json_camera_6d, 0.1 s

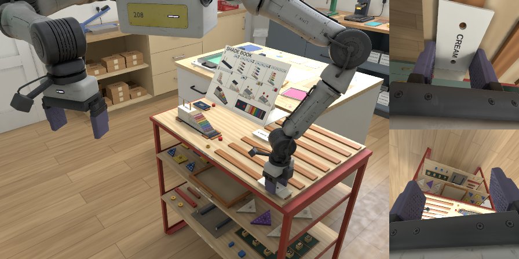R -235 -8 655, 3 86 51, -94 -15 31, 94. L 278 190 1094, 2 86 51, 79 -33 52, 50. Base. Camera 757, -3 -86 -51
{"right": {"position": [-0.235, -0.008, 0.655], "rotation": [-0.341, 0.484, -0.806, -0.940, -0.152, 0.306], "gripper": 0.094}, "left": {"position": [0.278, 0.190, 1.094], "rotation": [-0.619, -0.385, 0.685, 0.785, -0.329, 0.524], "gripper": 0.050}, "base": [0.000, 0.000, 0.000]}

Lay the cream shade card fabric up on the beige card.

{"right": {"position": [-0.235, -0.008, 0.655], "rotation": [-0.341, 0.484, -0.806, -0.940, -0.152, 0.306], "gripper": 0.094}, "left": {"position": [0.278, 0.190, 1.094], "rotation": [-0.618, -0.384, 0.686, 0.786, -0.330, 0.524], "gripper": 0.010}, "base": [0.000, 0.000, 0.000]}
